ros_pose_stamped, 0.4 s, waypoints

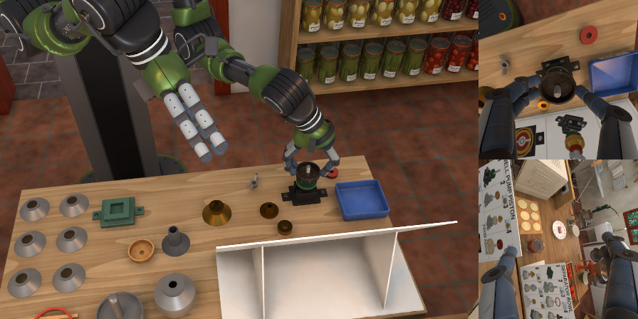R 792 159 484, 75 34 -57, 65 -21 73, 126, tips 0 -75 146, 12 74 147, -12 74 147. L 577 430 101, 0 0 -100, 50 87 0, 52, tips 0 35 145, 12 -34 147, -12 -35 147. Camera 1242 58 968, -64 19 -74, 30 95 -1
right_pose: {position: {x: 0.7921, y: 0.1588, z: 0.4838}, orientation: {x: 0.643, y: 0.610, z: 0.439, w: 0.150}}
right_gripper: {position: 0.1261}
right_thumb: {thumb_x: 0.0000, thumb_y: -0.0749, thumb_z: 0.1456}
right_index: {index_x: 0.0115, index_y: 0.0736, index_z: 0.1467}
right_middle: {middle_x: -0.0115, middle_y: 0.0736, middle_z: 0.1467}
left_pose: {position: {x: 0.5773, y: 0.4303, z: 0.1010}, orientation: {x: 0.259, y: 0.966, z: 0.000, w: 0.001}}
left_gripper: {position: 0.0518}
left_thumb: {thumb_x: 0.0000, thumb_y: 0.0346, thumb_z: 0.1451}
left_index: {index_x: 0.0115, index_y: -0.0338, index_z: 0.1468}
left_middle: {middle_x: -0.0115, middle_y: -0.0347, middle_z: 0.1466}

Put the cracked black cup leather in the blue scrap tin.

right_pose: {position: {x: 0.7920, y: 0.1586, z: 0.4838}, orientation: {x: 0.643, y: 0.610, z: 0.439, w: 0.150}}
left_pose: {position: {x: 0.5822, y: 0.4419, z: 0.1533}, orientation: {x: 0.268, y: 0.964, z: 0.000, w: 0.001}}
left_gripper: {position: 0.0370}
left_thumb: {thumb_x: 0.0000, thumb_y: 0.0254, thumb_z: 0.1434}
left_index: {index_x: 0.0115, index_y: -0.0267, index_z: 0.1458}
left_middle: {middle_x: -0.0115, middle_y: -0.0266, middle_z: 0.1456}
